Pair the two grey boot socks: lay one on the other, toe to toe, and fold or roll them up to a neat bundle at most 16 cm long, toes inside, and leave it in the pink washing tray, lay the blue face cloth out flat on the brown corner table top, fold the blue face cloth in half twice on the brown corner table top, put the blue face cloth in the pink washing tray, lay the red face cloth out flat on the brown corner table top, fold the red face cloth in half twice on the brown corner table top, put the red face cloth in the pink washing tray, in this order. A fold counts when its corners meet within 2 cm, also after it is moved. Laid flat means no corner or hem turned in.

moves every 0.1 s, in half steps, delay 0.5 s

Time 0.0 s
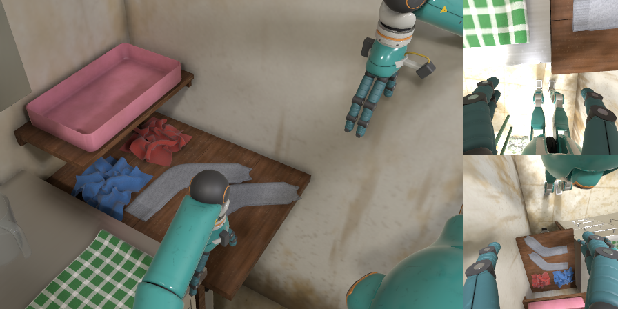C543 R570635428500600500438500421126t500425646i512574647m488574647e637611438 L494715393500600500562500579126t500575645i512426647m488426647e474672322

hold
B502502497
B506506489
B512511478
B518517467
B524522457
B529525449
B533528442
B536531437
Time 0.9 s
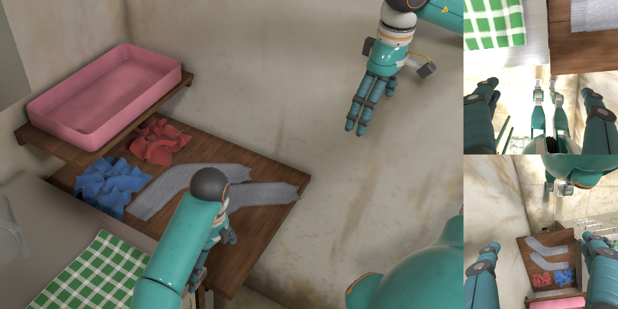C543 R570635429499600500436500423126t500425646i512574647m488574647e636611437 L493715396500600500564500577126t500575645i512426647m488426647e470672326

B537532434
B538533433
B538533434
B536531437
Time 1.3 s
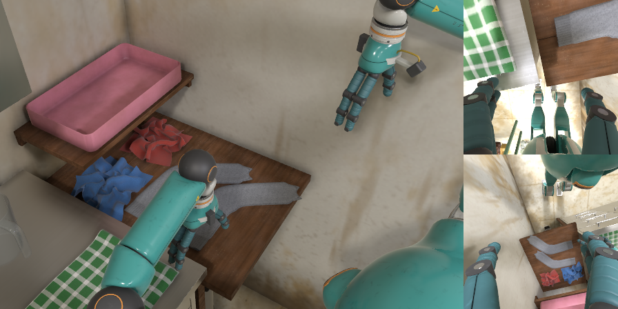C543 R568635431499600500426500432126t500425646i512574647m488574647e635611432 L487715409500600500573500568126t500575645i512426647m488426647e458672340

B533528441
B530526447
B525523454
B520518463
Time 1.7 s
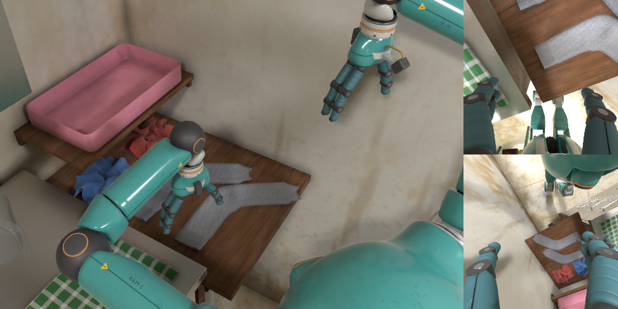C543 R564635437500600501413500451126t500425646i512574647m488574647e630611421 L481715433500600500587500549126t500575645i512426647m488426647e435672376

B515513474
B508508485
hold
hold
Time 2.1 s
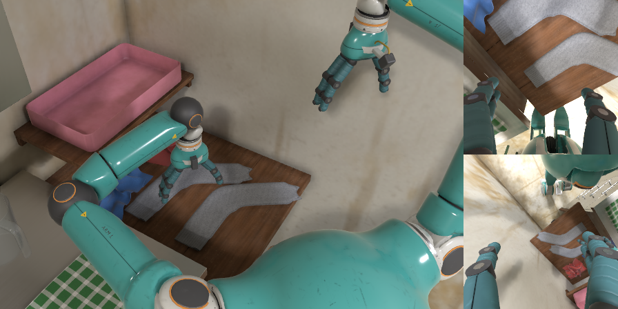C543 R563635441500600500406500466126t500425646i512574647m488574647e625611414 L480715452500600500594500534126t500575645i512426647m488426647e426672402

hold
hold
hold
hold
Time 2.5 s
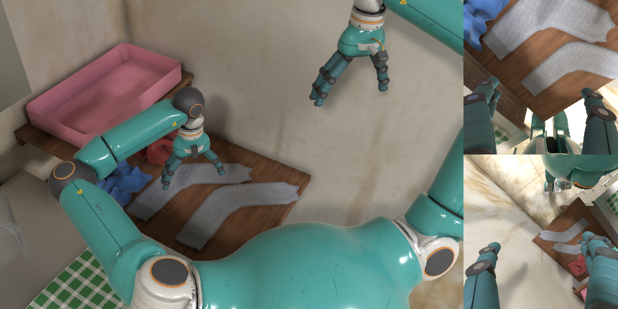C543 R563635443500600500404500471126t500425646i512574647m488574647e623611413 L480715458500600499596500529126t500575645i512426647m488426647e424672411

hold
R516504505507506496500t500501500i500499500m500499500 L481514503500512500500t500498500i500502500m500502500e487488489
R533510512515512490500t500510500i500490500m500490500 L458530507500526500500t500490500i500510500m500510500e476490477
R551512518524518485500t500512500i500488500m500488500 L439542510500538500500t500488500i500512500m500512500
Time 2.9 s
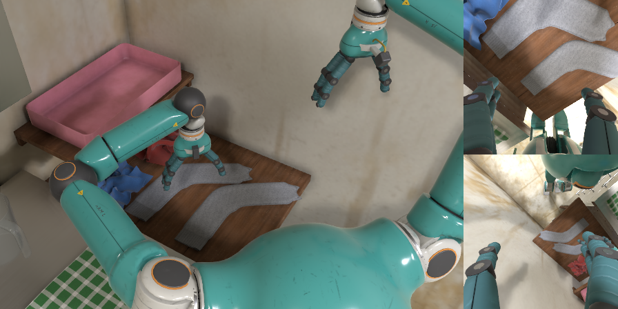C543 R563635442500600500404500471126t500425646i512574647m488574647e623611412 L481715457500600500596500529126t500575645i512426647m488426647e424672411

R569512522533524480500t500511500i500489500m500489500 L429550511501546502500t500489500i500511500m500511500
R587512526542530477500t500508499i500490499m500490499 L424558511501550502500t500492500i500511500m500511500
R597506525551532477500t500506500i500489500m500489500e557524467 L423556514501550502500t500494500i500511500m500511500
R596498519557532483500t500506500i500489500m500489500e561526453 L425554513501548502500t500494500i500511500m500511500
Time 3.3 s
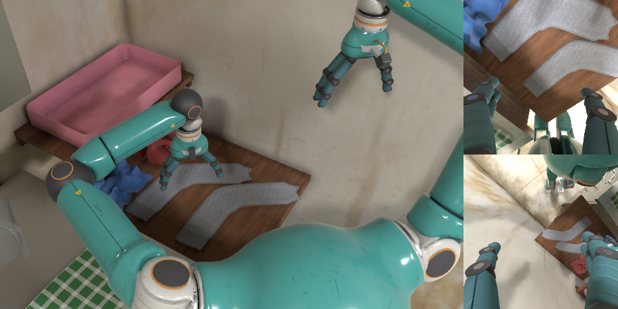C543 R566636443502600504403503474126t500426646i512573647m488573647e624611412 L478717458500600500597500523126t500574646i512427647m488427647e423671410

R591490508558528489500t500506500i500488500m500488500e564530450 L427552512501546502500t500494500i500511500m500511500
R578480492557520497500t500507500i500489500m500489500e562538455 L435544510501542502500t500493500i500511500m500511500
R561474479552514504500t500508500i500489500m500489500e557546467 L446540509500536500500t500493500i500511500m500511500
R544474467540506510500t500508500i500488500m500488500e548546472 L458532507500528500500t500492500i500511500m500511500
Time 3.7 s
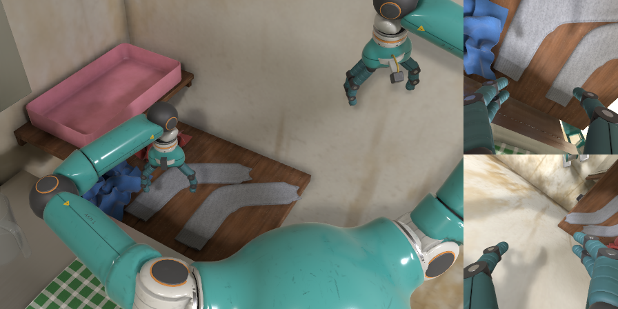C543 R583638449520594529402522497101t500440646i512558647m488558647e633614408 L462729460499600500599501488101t500560646i512442647m488442647e416675403

R528474460531498515500t500509500i500488500m500488500e543544470 L467522506501522502500t500491500i500512500m500512500
R517476452527492520500t500509500i500488500m500488500e538544473 L481512503501512502500t500491500i500512500m500512500
R511478444522486520500t500509500i500495500m500495500e534546479 Lt500491500i500505500m500505500
R505478441518480520500t500510500i500495500m500495500e531546486 Lt500491500i500505500m500505500
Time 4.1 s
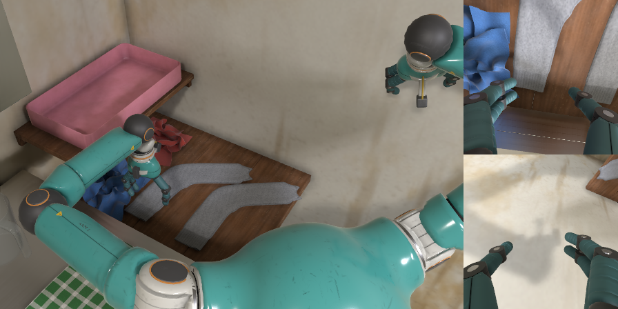C543 R602635450533573560406522525081t500447646i512544647m488544647e647621398 L447740463499600501590501456081t500553646i512455647m488455647e411679397

R499482439516474521500t500512500e527546495 Lt500489500
R495484437515470519500t500503499i500496499m500496499e524544503 Lt500497499i500504499m500504499
R492484434515466515500t500511497i500489497m500489497e519540510 Lt500488497i500511497m500511497
R489486433517462511500t500502500i500498500m500498500e513536511 Lt500498500i500501500m500501500
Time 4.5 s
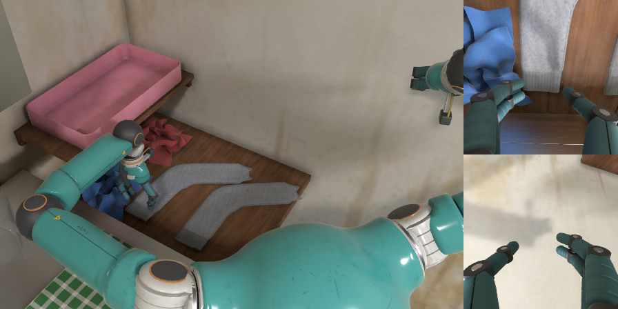C543 R607629441522560577403503526057t500457646i512531647m488531647e657632392 L441744464499600501583502445057t500543646i512468647m488468647e410681395

R488488431519458506500t500510498i500495499m500495499e514538501 Lt500490498i500506499m500506499
R486488428522456502500t500500501i500505501m500505501e516542483 Lt500500501i500495501m500495501
R483488425526454497500e515548469
R480490425532452492500i500505501m500505501e514556463
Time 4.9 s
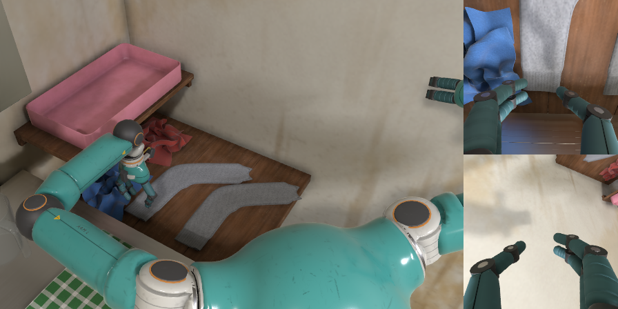C543 R606625427496551586401486504044t500467645i512527646m488527646e663642392 L441743464498600501583502445045t500534646i512472647m488472647e410681395

R479490427539452484500e512554467
R477490435541456476500e505530497
R473490449544462467500e500504521
R469490464545466462500e497494524
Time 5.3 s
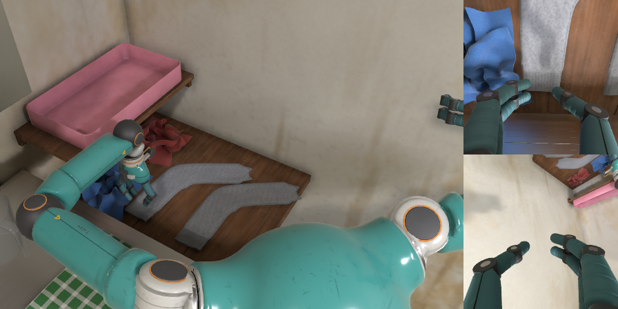C543 R603622412466537586406484470034t500473644i512524646m488524646e667651392 L441744464498600501583502445034t500527645i512475646m488475646e410681395

R465488478544472460500
R460484494543476457500e483444561 L500500500
R453480509540478451500e466416584
R441482525535480447500e443396601
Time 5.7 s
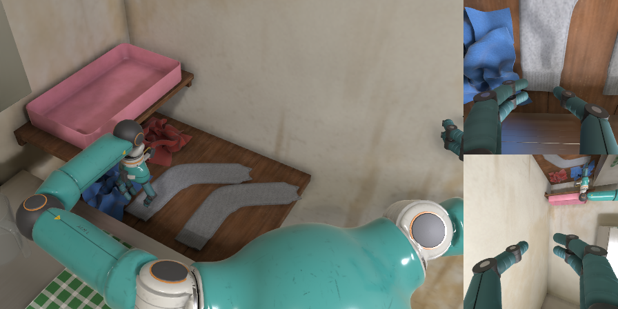C543 R596618395439518577425517437039t500471645i512528647m488528647e669661388 L441744464498600501583502445039t500529645i512472646m488472646e410681395

R429486541529480444500e430400599
R418490551520478439500e420410584
R414500560508480439500e411422580
R410514564498482437500e400432576
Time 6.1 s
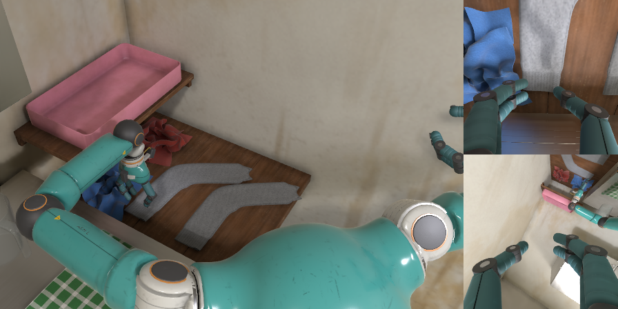C543 R589615392431515571447555436040t500471645i512528647m488528647e667654396 L441743464498600501583502445039t500529645i512472646m488472646e410681395

R410526564491484437500
R413538563484488436500e397456558
R420546559479492439500e408464540
R428554557473496442500e418470528
